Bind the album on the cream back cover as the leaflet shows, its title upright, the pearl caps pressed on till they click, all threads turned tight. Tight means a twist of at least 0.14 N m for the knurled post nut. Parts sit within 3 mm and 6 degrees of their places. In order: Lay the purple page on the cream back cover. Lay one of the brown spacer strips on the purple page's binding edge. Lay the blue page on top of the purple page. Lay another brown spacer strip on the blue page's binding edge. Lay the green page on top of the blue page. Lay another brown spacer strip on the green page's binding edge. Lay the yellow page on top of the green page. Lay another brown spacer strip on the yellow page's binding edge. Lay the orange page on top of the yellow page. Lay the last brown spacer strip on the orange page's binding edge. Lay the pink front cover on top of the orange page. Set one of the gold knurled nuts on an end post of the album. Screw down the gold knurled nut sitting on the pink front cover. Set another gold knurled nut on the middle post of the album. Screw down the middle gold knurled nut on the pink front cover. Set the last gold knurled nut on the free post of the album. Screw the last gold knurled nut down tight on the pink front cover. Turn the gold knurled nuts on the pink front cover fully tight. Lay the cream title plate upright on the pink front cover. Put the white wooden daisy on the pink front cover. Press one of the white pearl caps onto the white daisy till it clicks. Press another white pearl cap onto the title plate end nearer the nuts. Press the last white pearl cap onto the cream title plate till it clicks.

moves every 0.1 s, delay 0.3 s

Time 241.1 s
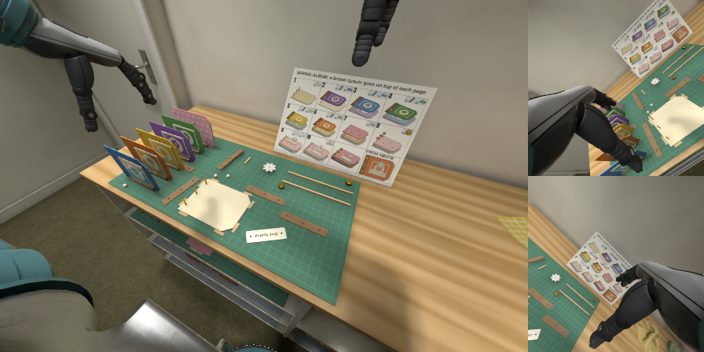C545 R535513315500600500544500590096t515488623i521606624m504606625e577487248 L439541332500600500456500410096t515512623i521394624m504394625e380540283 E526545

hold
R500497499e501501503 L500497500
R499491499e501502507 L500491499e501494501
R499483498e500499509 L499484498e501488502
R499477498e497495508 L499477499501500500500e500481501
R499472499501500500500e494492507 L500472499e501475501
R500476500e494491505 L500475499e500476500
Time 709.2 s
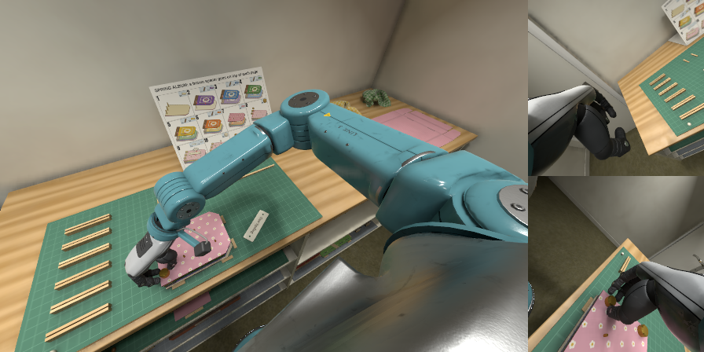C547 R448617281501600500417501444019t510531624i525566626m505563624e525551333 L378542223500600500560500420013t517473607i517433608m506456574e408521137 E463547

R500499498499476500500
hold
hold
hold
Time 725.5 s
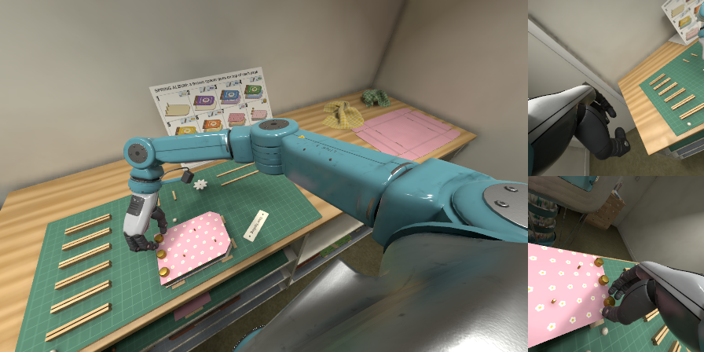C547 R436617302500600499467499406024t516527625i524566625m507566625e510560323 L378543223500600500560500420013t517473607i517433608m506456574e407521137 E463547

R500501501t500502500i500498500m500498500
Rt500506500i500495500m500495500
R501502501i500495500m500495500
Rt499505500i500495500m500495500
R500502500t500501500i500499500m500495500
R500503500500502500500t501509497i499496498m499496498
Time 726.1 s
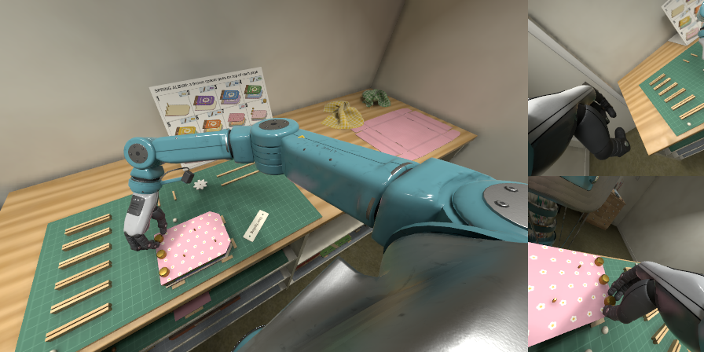C547 R436617302500600500467500406017t516531625i524563626m507563625e510560323 L378543223500600500560500420013t517473607i517433608m506456574e407521137 E463547

R500503500500515500500t501518494i498492497m499493496e513498510
R500503501500530500500t502525491i498489496m499490495
R501502500500537500500t503523491
R500502500500538500500t505522492i498488496
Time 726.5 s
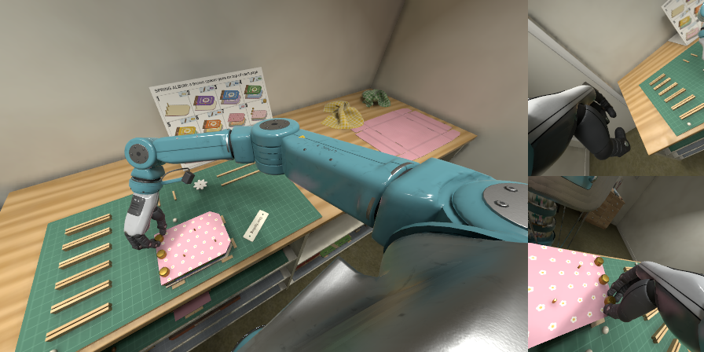C547 R436617302500600500463500407013t515532624i524561625m506560625e510560323 L378543223500600500560500420013t517473607i517433608m506456574e407521137 E463547

R499502500499538500500m500489495e519485513
R499502500499537501500t508520492
R500502500499536501500e511494506
R500502500499536501500t511521492
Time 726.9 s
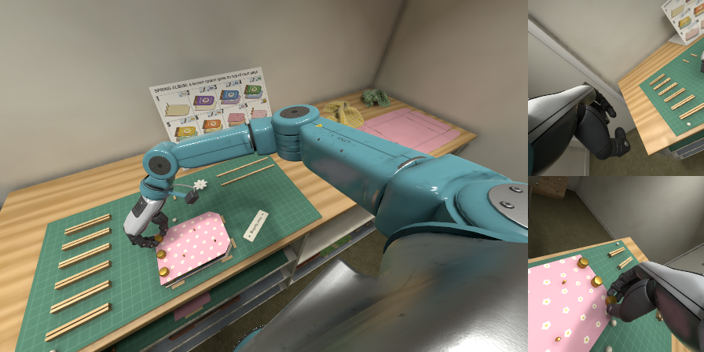C547 R436618302501600501422501437009t510536623i525559625m506560625e521557330 L378542223500600500560500420013t517473607i517433608m506456574e407521137 E463547

R500502500499538500500
R499501500500538500500t513521492i497489496
R499501500500527501500
hold
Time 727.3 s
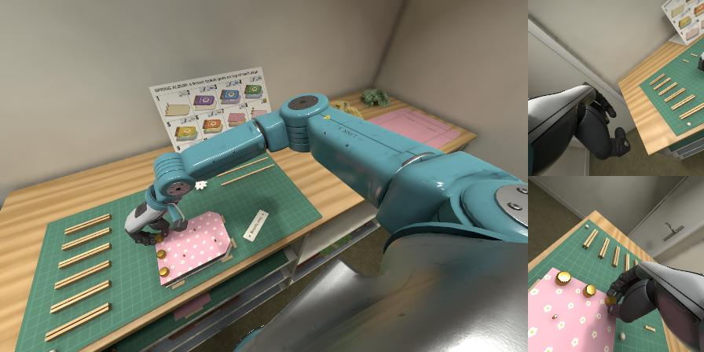C547 R436618302501600500401501485009t509536623i525559625m507560625e525553333 L378542223500600500560500420013t517473607i517433608m506456574e407521137 E463547

hold
Rt514521491i496487495
Rt512518493i497489496m499492496
Rt505508498i499495498m500497498
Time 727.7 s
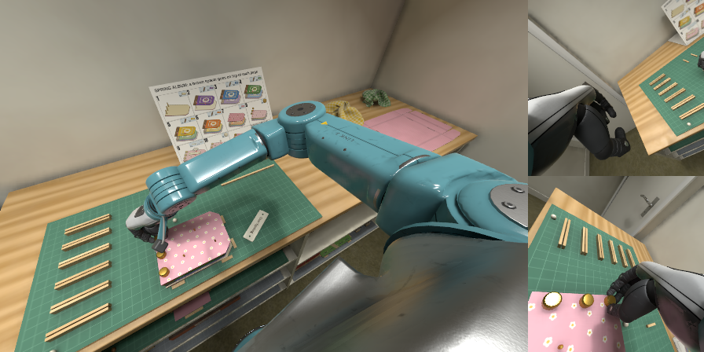C547 R436618302500600500401500515009t510535623i525560625m507559625e524556332 L378542223500600500560500420013t517473607i517433608m506456574e407521137 E463547

Rt500500501i501500500m500501500
Rt500499500i500501500m500502500
Rt501498500i500502500m500502500
Rt501498500i500502500m500502500
Rt502495500i500504500m500504500
Rt504493501i499504500m500504501
Rt506493501m500504501
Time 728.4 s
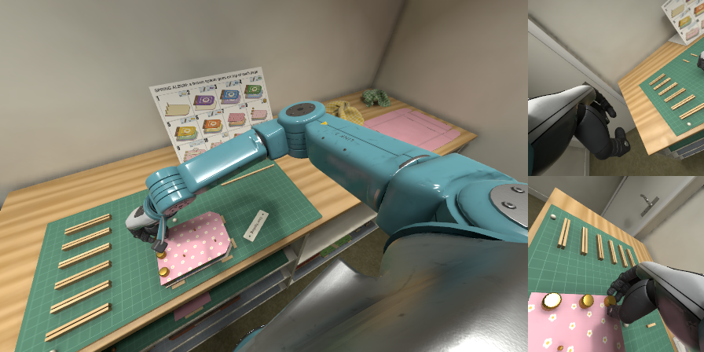C547 R436617302500600500401500515013t509533623i525562625m506561624e524556332 L378542223500600500560500420013t517473607i517433608m506456574e407521137 E463547

Rt507494501
Rt506495501
R500498500500499500500t505496501
R500493499500495500500
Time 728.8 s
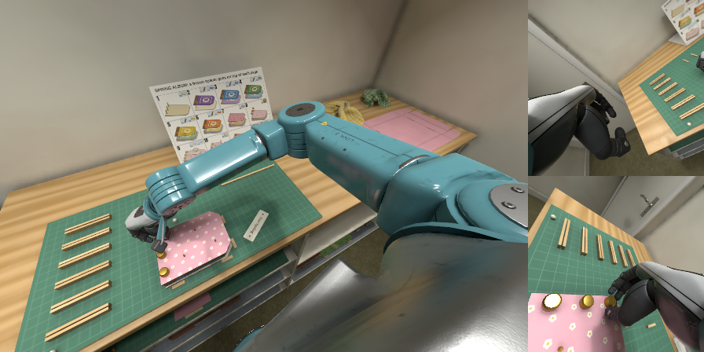C547 R436617302500600500401500515023t513528624i524566625m506566625e524556332 L378542223500600500560500420013t517473607i517433608m506456574e407521137 E463547

R501488498500486500500t500500501
R502486496500476500500t498502500
R504491493500470500500t497503500
R505496491500467500500
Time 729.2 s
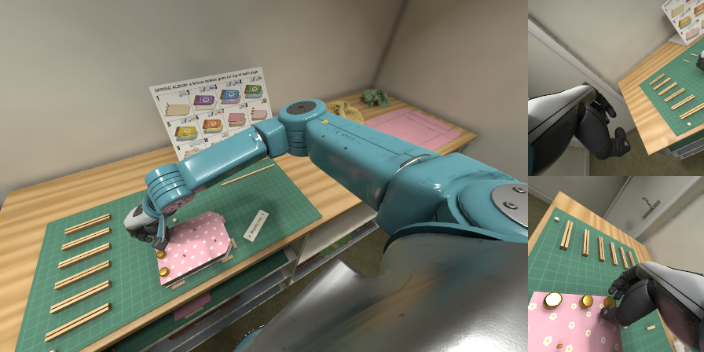C547 R436616302500600500400500510027t518524625i524566625m506566625e525555332 L378542223500600500560500420013t517473607i517433608m506456574e407521137 E463547

R505499490500465500500
R505500490500465500500
R505500489499465500500
R505500489499465500500
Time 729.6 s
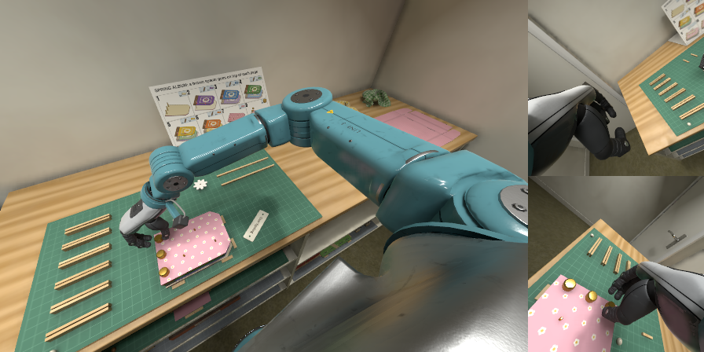C547 R438612299500600501406501466024t515527625i524566625m506566625e526550333 L378542223500600500560500420013t517473607i517433608m506456574e407521137 E463547

R506502489500466500500
R505504491500467500500
R503509494500473500500
R501513497500480500500
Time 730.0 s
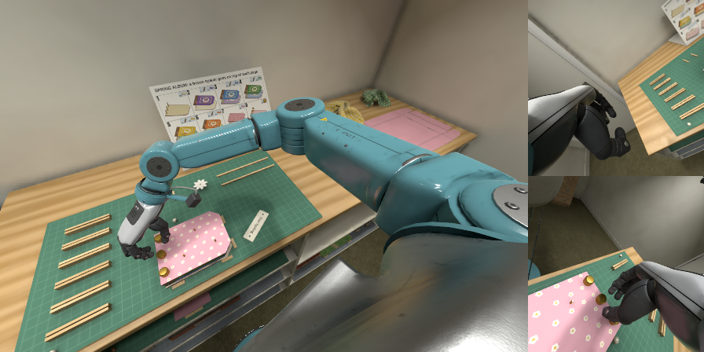C547 R440612294500600500435500424024t515527625i524566625m506566625e523554331 L378542223500600500560500420013t517473607i517433608m506456574e407521137 E463547

R501510499501489500500
R500504500501496500500
hold
hold
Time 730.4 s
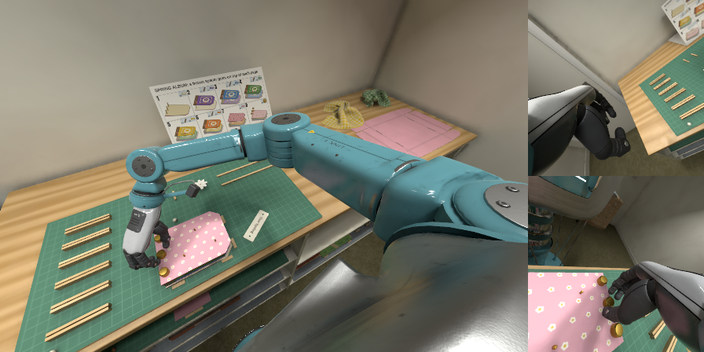C547 R441616292500600499464499407024t515527625i524566625m506566625e516559327 L378542223500600500560500420013t517473607i517433608m506456574e407521137 E463547

hold
R500501500t500505500i500495500m500495500
Rt500506500
R500502500t500506500i500495500m500495500
Rt500506500i500494500m500495500
R500502500t500501500i500497500m500499500
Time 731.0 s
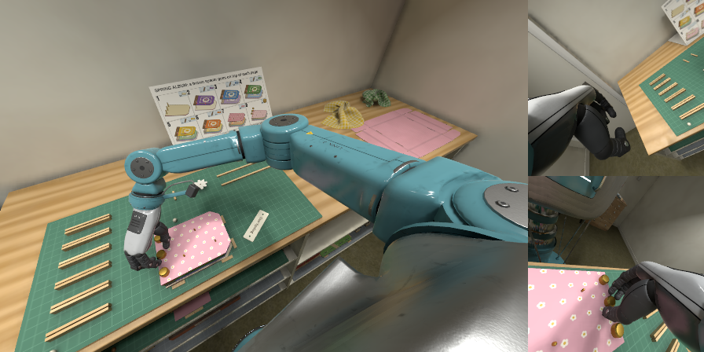C547 R441617292500600500467500406022t515528625i524565625m506565625e515559326 L378542223500600500560500420013t517473607i517433608m506456574e407521137 E463547

R500503500500502500500t500510497i499496499m500496498
R500503500500515500500t501519493i498493497m499492496e511497507
R500503501500529500500t502525490i497489496m499489495
R500503500500537500500
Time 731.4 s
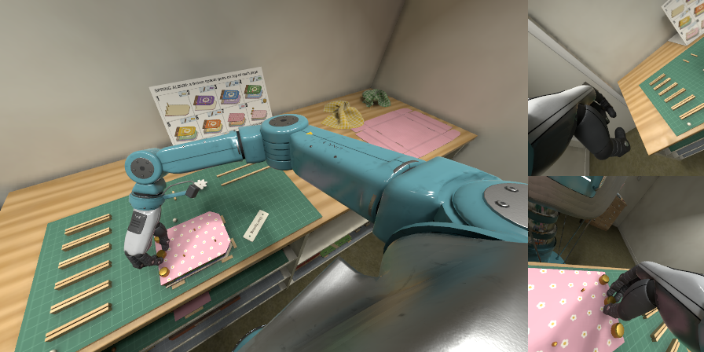C547 R441617292500600500467500406014t515532625i525560626m506561626e515560326 L378542223500600500560500420013t517473607i517433608m506456574e407521137 E463547

R500503500499539500500t505523491i497488495m500489495
R499502500499538501500
R500502500499538501500t509523492i498489496e512497506
R500502500499538500500
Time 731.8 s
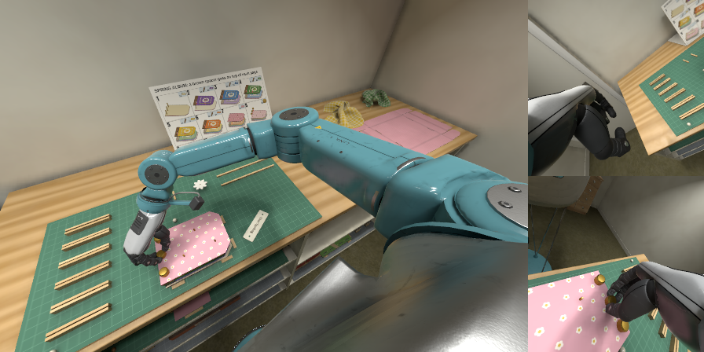C547 R441618292501600501437501423010t512535624i524559625m506560625e521557330 L378542223500600500560500420013t517473607i517433608m506456574e407521137 E463547

R499502500500539500500t512523491
R499502500500539500500
R499502501500537501500t515523491m499487494
R499501501500524501500
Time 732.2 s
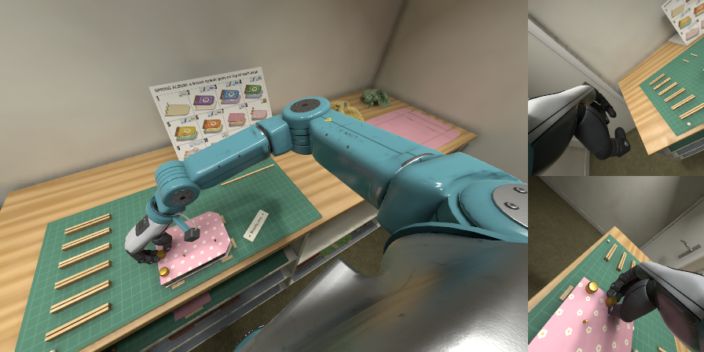C547 R442617292501600500406501467008t508536623i525558625m506560625e527555333 L378542223500600500560500420013t517473607i517433608m506456574e407521137 E463547

R499501499500510501500t517522491i496489495m499489495
hold
Rt517522492i496486495m499492496
Rt513517494i498489496m500495497
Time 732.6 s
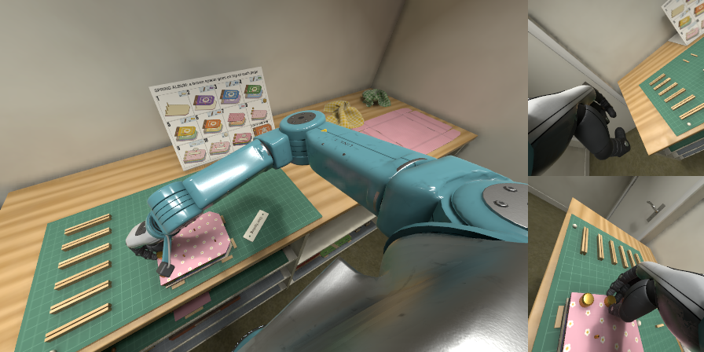C547 R441618292501600500401501514006t508537623i525559625m506558624e525561331 L378542223500600500560500420013t517473607i517433608m506456574e407521137 E463547

Rt505506499i499496499m500499500
Rt500499500i500501500m500501501
Rt500499500i500502500m500502500
Rt501499500i500502500m500502500
Rt502498500i500503500m500503500
Rt503494500i500505500m500506500
